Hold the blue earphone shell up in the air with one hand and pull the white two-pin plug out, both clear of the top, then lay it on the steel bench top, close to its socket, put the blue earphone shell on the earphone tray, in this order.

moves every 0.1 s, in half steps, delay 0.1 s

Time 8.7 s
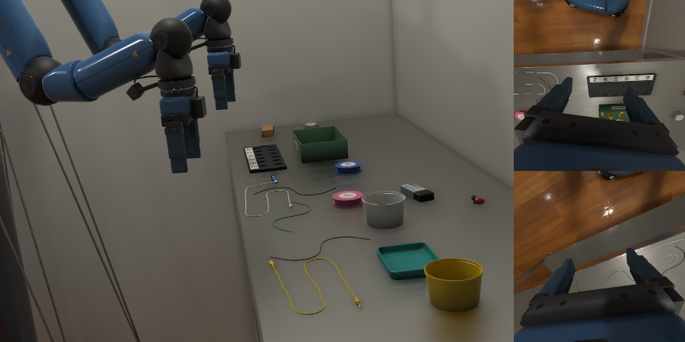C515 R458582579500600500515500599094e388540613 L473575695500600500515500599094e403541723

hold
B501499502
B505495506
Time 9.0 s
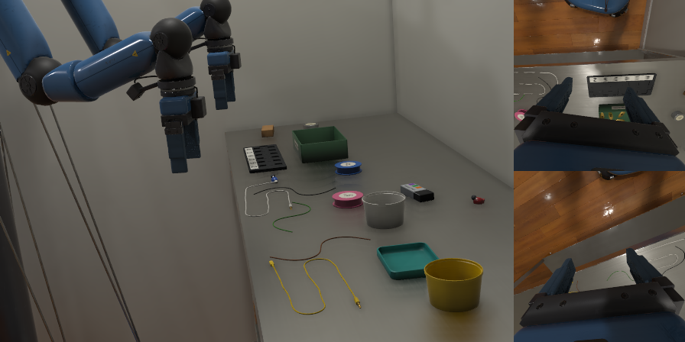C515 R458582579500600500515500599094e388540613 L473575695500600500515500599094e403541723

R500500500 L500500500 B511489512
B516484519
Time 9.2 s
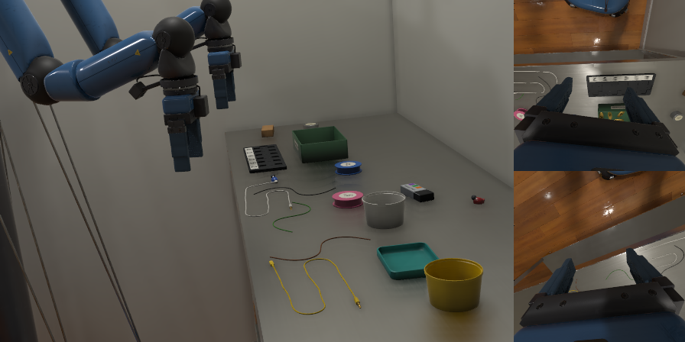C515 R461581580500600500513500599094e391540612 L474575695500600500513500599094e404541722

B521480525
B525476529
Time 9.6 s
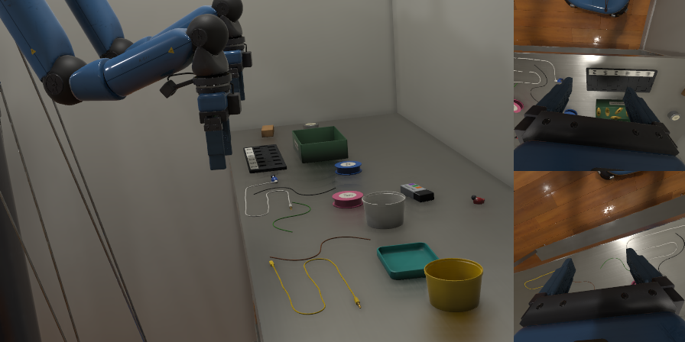C515 R480582578500600500505500600094e407540605 L483575695500600500505500600094e410541716

B533469539
B534468540
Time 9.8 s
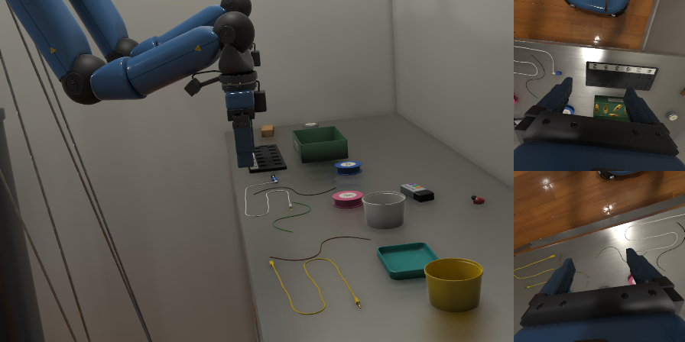C515 R493582579500600500499500600094e418540601 L488575695500600500499500600094e414541712

B534468540
B534469540
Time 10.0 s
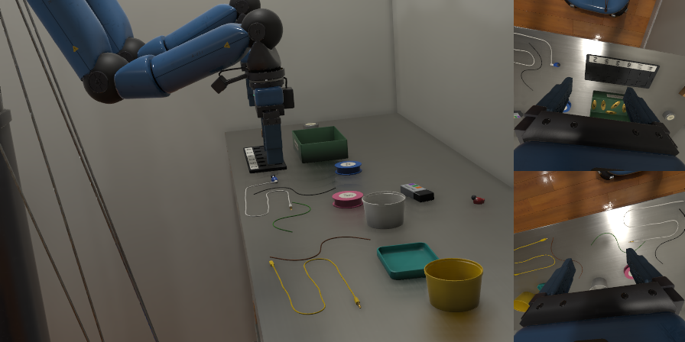C515 R506582580500600500492500600094e429540597 L493575696500600500492500600094e419541708

B532470538
B529472535
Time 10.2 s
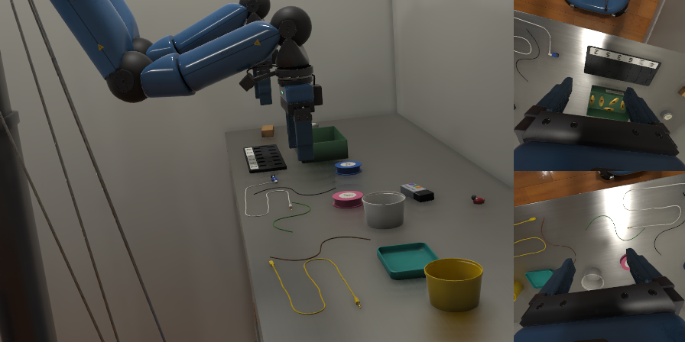C515 R518582582500600500486500599094e441540595 L499575697500600500486500599094e423541705

B526475530
B522478526
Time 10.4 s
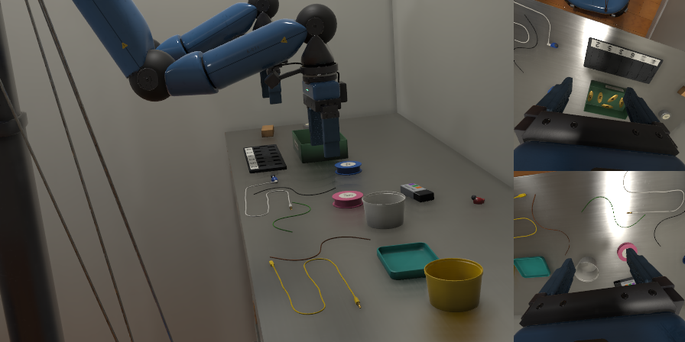C515 R528582585500600500482500598094e450540594 L504575698500600500482500598094e427541702

B517482521
B512488515
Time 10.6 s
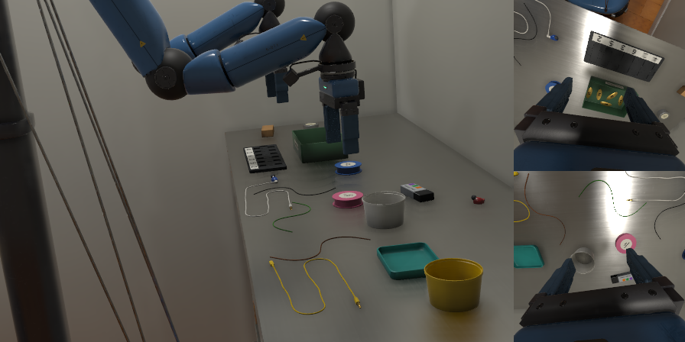C515 R533582586500600500479500598094e454540593 L506575699500600500479500598094e429541701

B508493509
hold
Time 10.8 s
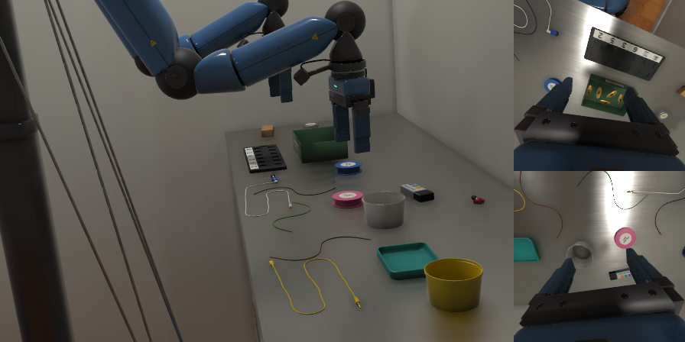C515 R538582587500600500477500597094e460540592 L508575700500600500477500597094e432541700

hold
hold
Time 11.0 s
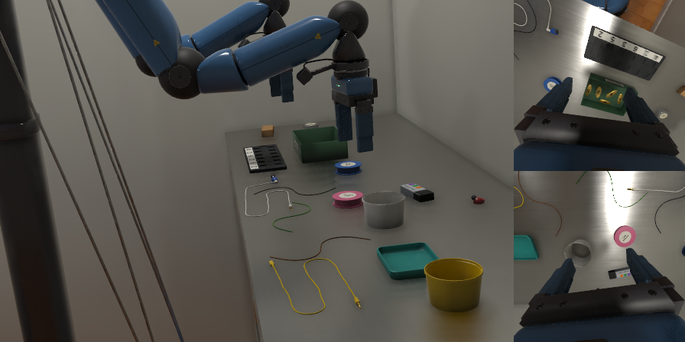C515 R538582588500600500477500597094e460540592 L508575700500600500477500597094e432541700

hold
hold
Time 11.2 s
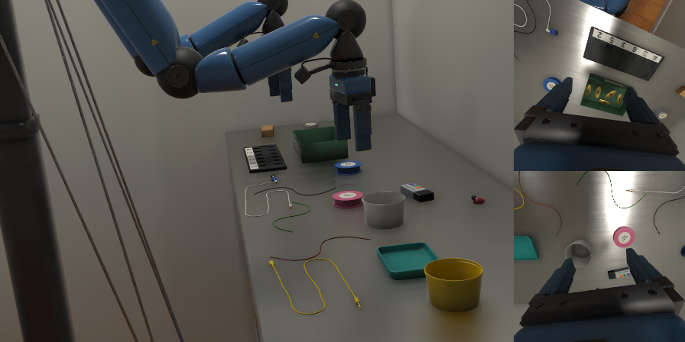C515 R537581588500600500477500597094e460540592 L507575700500600500477500597094e432541700

hold
hold
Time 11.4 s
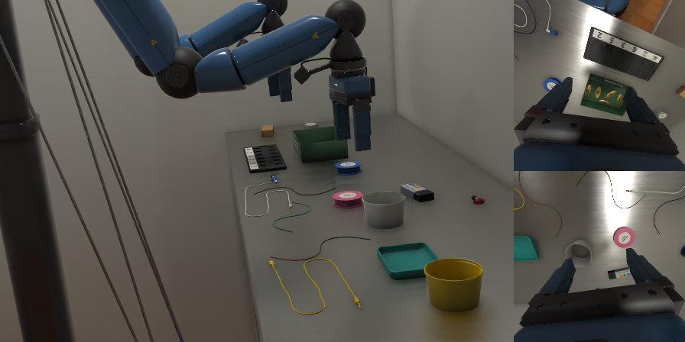C515 R538582587500600500477500597094e460540592 L507575700500600500477500597094e432541700

hold
hold
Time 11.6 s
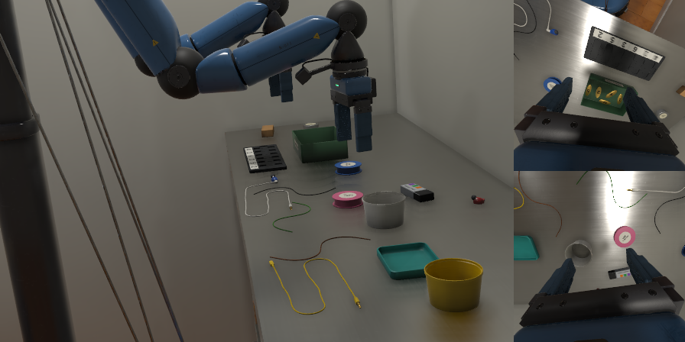C515 R538582587500600500477500597094e460540592 L508575700500600500477500597094e432541700

R494496510504500499460 L496502493500492500460
R491494521508502500460 L495508483500484500460
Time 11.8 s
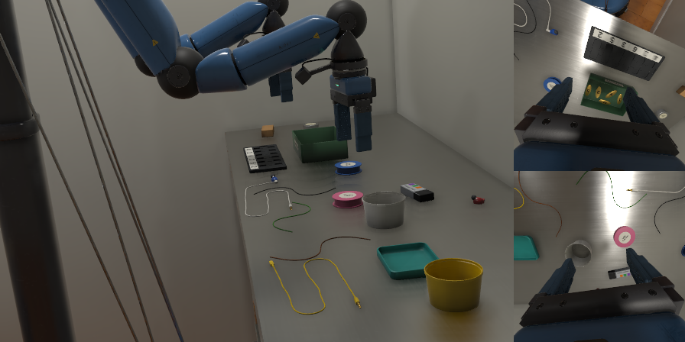C515 R537581588500600501477499597094e459540592 L507575699500600500474500597094e431541700

R486492535515502500460 L492516471500474500460
R481490546520502499500 L490520461500464500500
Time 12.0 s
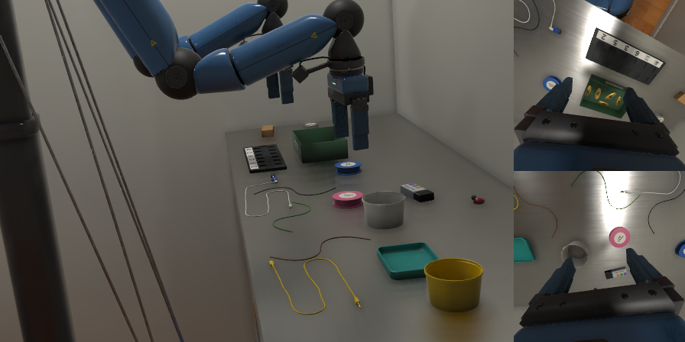C515 R536581592500600506478494597094e458541593 L507577696500600500465500594086e430542699

R477486560525502500500 L488524456500456500460
R475482569529502501460 L487526452500452500466
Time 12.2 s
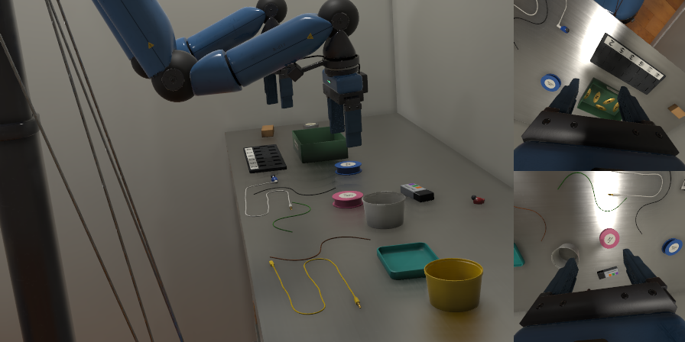C515 R533579598501599515479485597069e456542593 L506580691500600500450500587057e429543697

R473482576532502502460 L487526450500450500500
R471482576532502504468 L487526450499450498500
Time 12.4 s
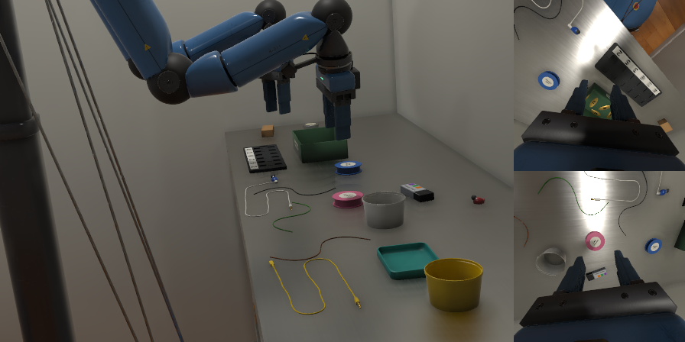C515 R530577607500596527479474594040e453543594 L504583686499600500434499575037e427543695

R471482576533502506500 L487528450499448498500
R473482576533500506500 L489528449500448500500
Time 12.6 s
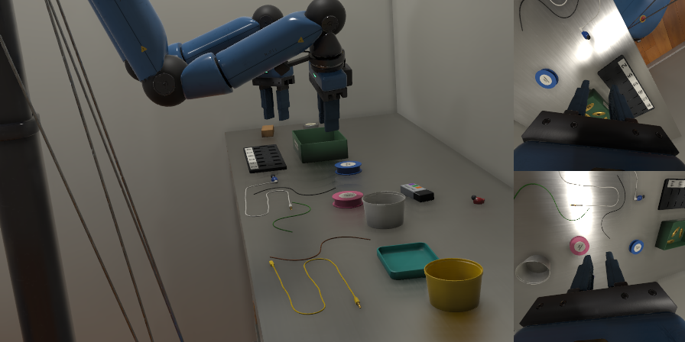C515 R527575615499592538481462591022e451544594 L503586680500600501421500561037e426544694

R471482578531500508500 L487528450498450501500
R471482576532500510500 L487528450498450499500
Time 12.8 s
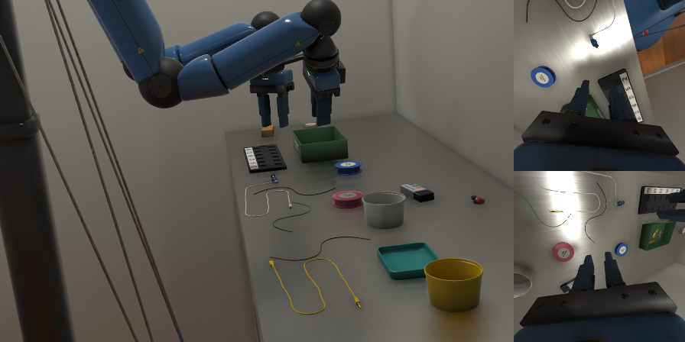C515 R524573624496587549482451586022e449544595 L501589674500600500410500544037e425544693

R473482576532500510500 L486530448499450498500
R474484573530500511500 L487536450500450500500
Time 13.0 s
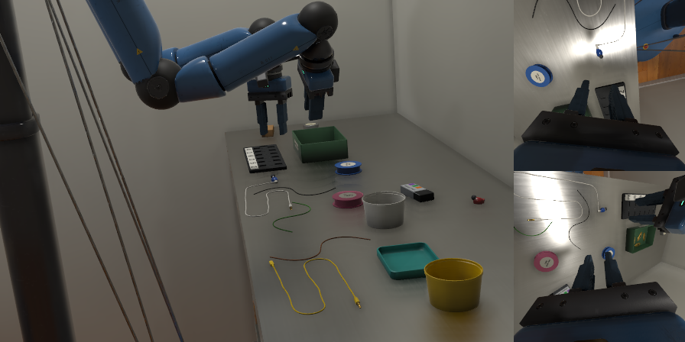C515 R521571632493581559484441579022e448545596 L500593669500600500403500526037e424544691

R477486562526500512500 L491544457500456500500
R480486551523500510500 L493550467499466498500
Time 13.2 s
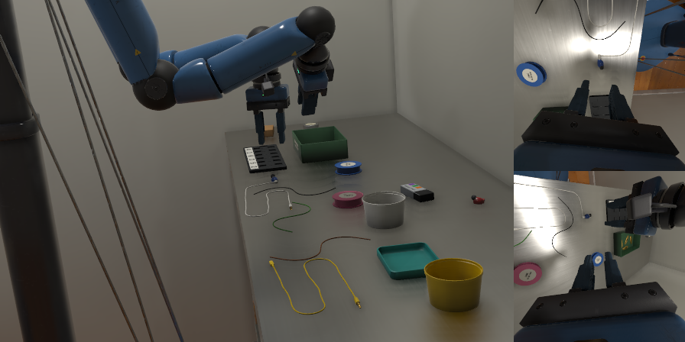C515 R518570639489574566487433573022e447545596 L499598664500600501400500509037e424544690

R485490537517498508500 L494544479498480499500
R491494527512498505500 L497534490498492501500
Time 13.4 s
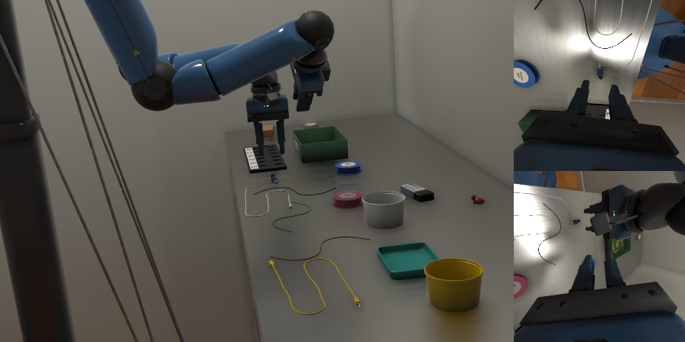C515 R516569644486569571489428568022e446545597 L498603661500600500400500500037e423544689

R496496516 L499516498
L500504500
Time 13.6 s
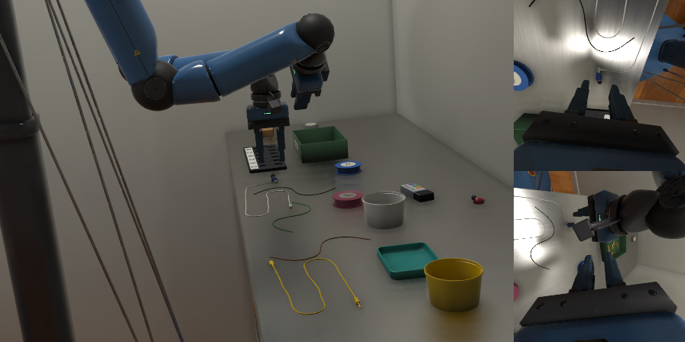C515 R516568646485567573489426566022e446545597 L498605661500600500400500499037e423544689

hold
hold
L500510500500498500500
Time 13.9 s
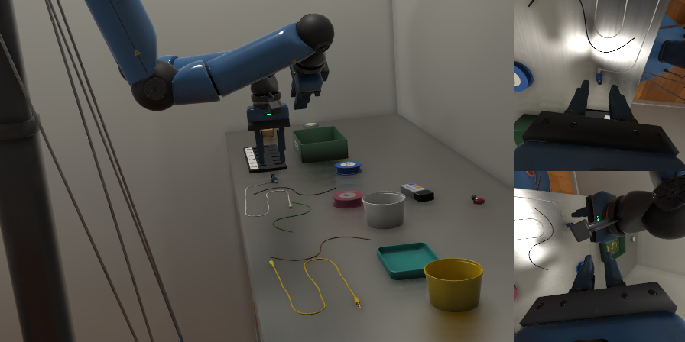C515 R516568646485567573489426566022e446545597 L498605661500600500400500500037e423544689

L501524502
L501536502
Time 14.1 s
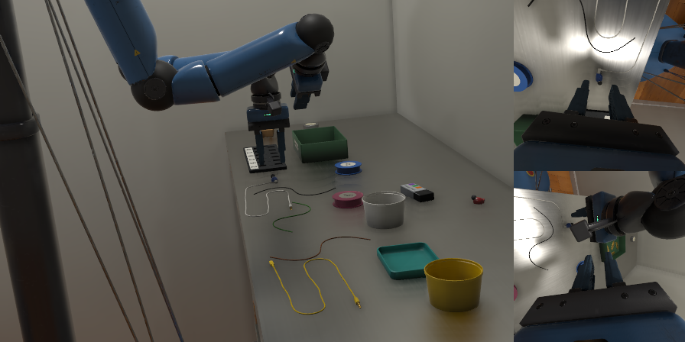C515 R516568646485567573489426566022e446545597 L498607661500600500400500499037e424544689

L501542502
L501536502
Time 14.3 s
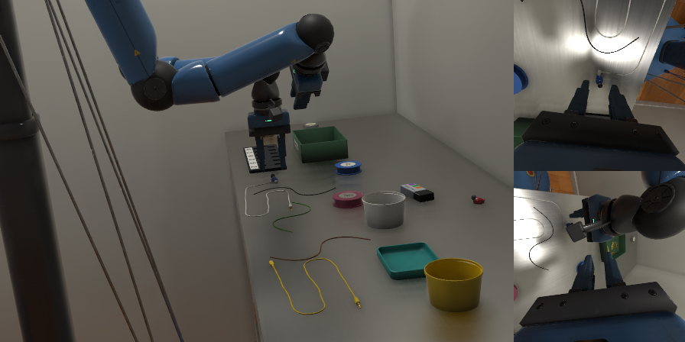C515 R516568646485567573489426566022e446545597 L498612661500600500400500499037e424544689

L500526500
L500514500
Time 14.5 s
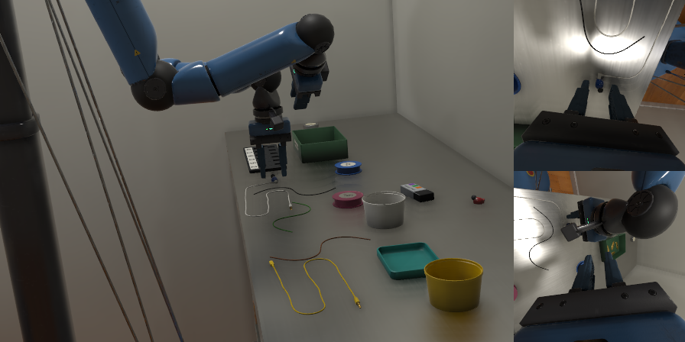C515 R516568646485567573489426566022e446545597 L498615661500600500400500499037e425543689

hold
hold
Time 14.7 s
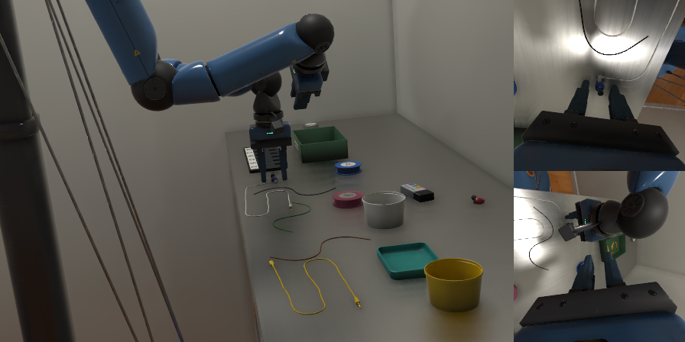C515 R516568646485567573489426566022e446545597 L498616661500600500400500499037e425543689

L500500500500500500462
hold
hold
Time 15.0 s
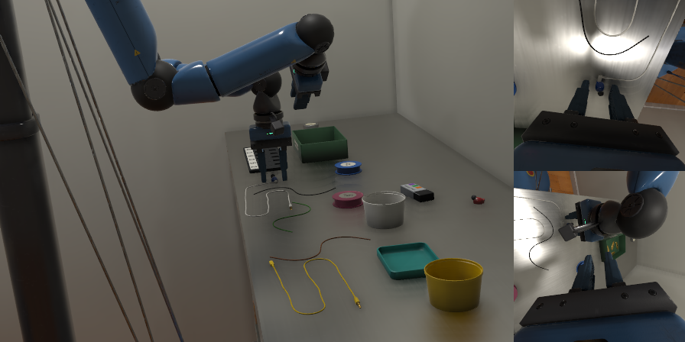C515 R516568646485567573489426566022e446545597 L498617661500600500400500499037e425543689

hold
hold
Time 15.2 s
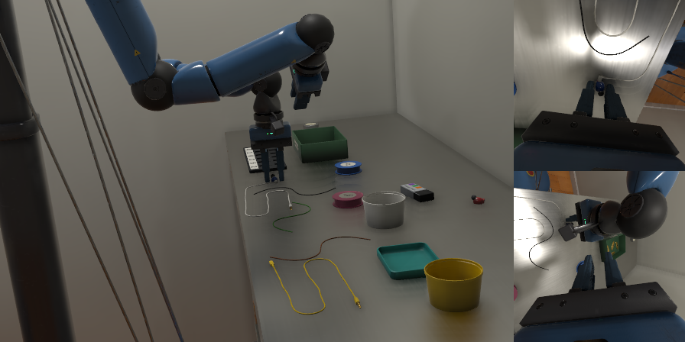C515 R516568646485567573489426566022e446545597 L498617661500600500400500499015e425543689

hold
L500496500
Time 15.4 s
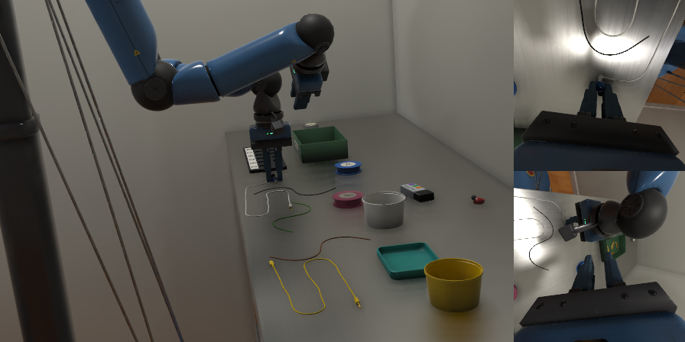C515 R516568646485567573489426566022e446545597 L498617661500600500400500499014e425543689

R499504504 L500484500
R498508509 L500468500
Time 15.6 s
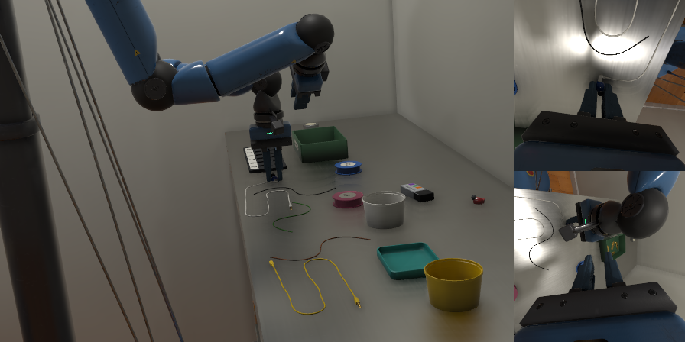C515 R516568646485567573489426566022e446545597 L499615661500600500400500499014e425543689

R495512514 L501448504492498502500
R496516518 L505436511485496504500
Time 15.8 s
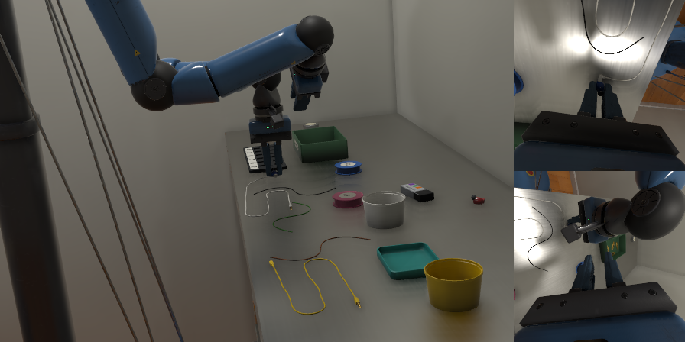C515 R515570647485567573489426566022e446545597 L499610661500600498400500498014e424544689

R496522524 L511450518477496506500
R493526529 L514470521469496506500
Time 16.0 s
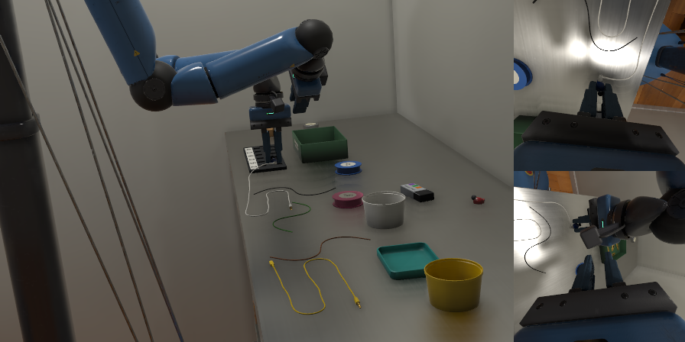C515 R515572650485567573489426566022e445546598 L500604663498599489400497497014e424544691

R494530533 L516482523466494505500
R495534535 L517486524466492503500
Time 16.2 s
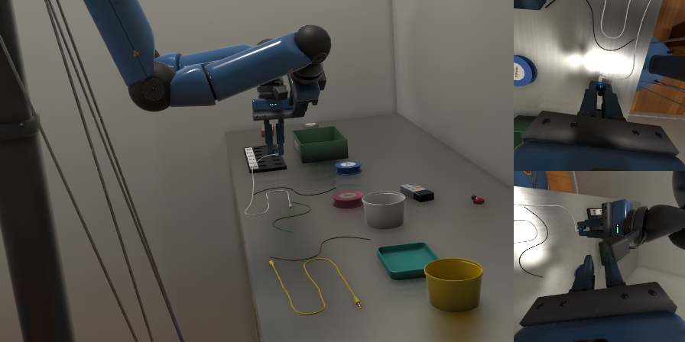C515 R514576653485567573489426566022e444546599 L501602666496597476400495495014e425544694

R493534537 L516488523465492501500
R493534537 L516488523466492497500
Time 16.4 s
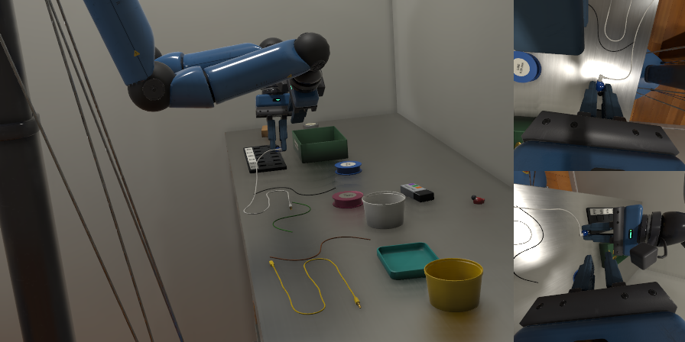C515 R513580658485567573489426566022e444546600 L503600668497593463400494493014e425544697

R494530533 L514488523467490494500
R495526528 L512488522467488494500
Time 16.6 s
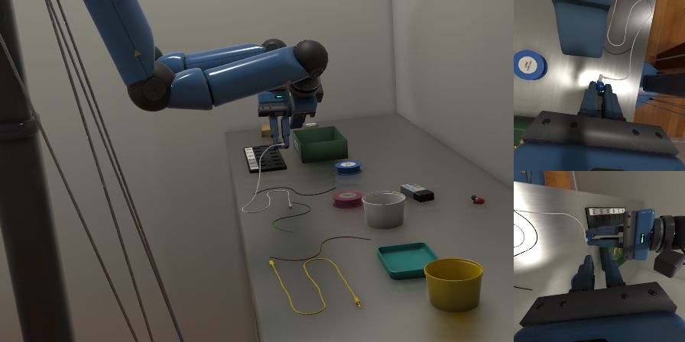C515 R513583661485567573489426566022e443546601 L505599671500587451401495490014e425544700

R494522524 L513490519471490493500
R495518520 L513492517475490492500
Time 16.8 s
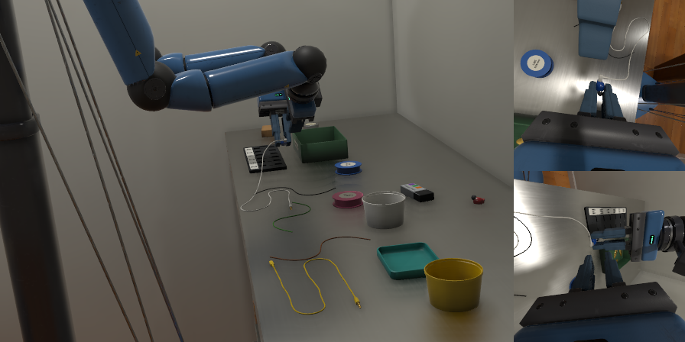C515 R512585664485567573489426566022e443546601 L506598673504583444401496487014e424544701

R497514513 L509494512481492493500
R498510509 L504496507486494495500
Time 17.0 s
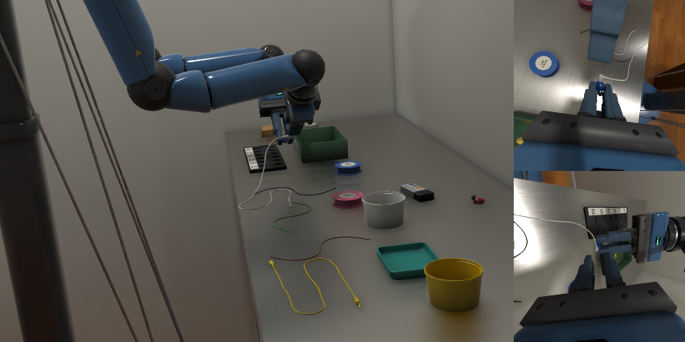C515 R512588666485567573489426566022e443546602 L508597675509576436401498483014e423545703

R499504504 L501498504
hold
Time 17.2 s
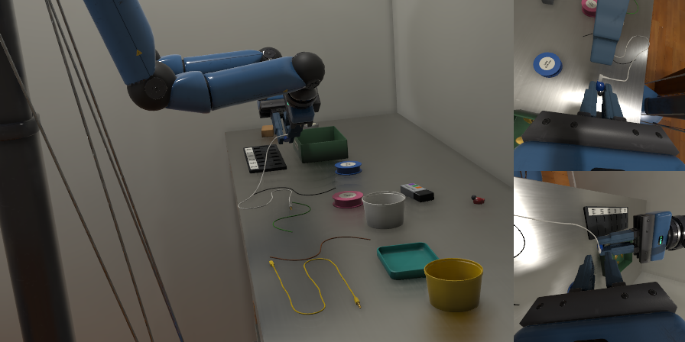C515 R512588667485567573489426566022e443546602 L508597675511574434402498482014e423545704

hold
R498504507499504498500
